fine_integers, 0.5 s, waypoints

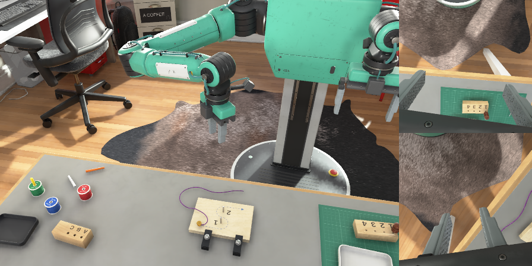R 497 -225 884, -1 -1 -100, 68 74 -1, 40. L 447 139 995, 0 0 -100, 0 100 0, 110. Camera 1214 -19 1488, -73 -27 -63, -31 95 -4
49666,-22510,88415,-11375,-29273,184,3972,44679,13911,99502,-19,31408,-43,11000

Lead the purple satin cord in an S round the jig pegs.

56716,-16212,84973,-16796,-26585,76,3972,43157,18144,99554,-31,31431,14,11000
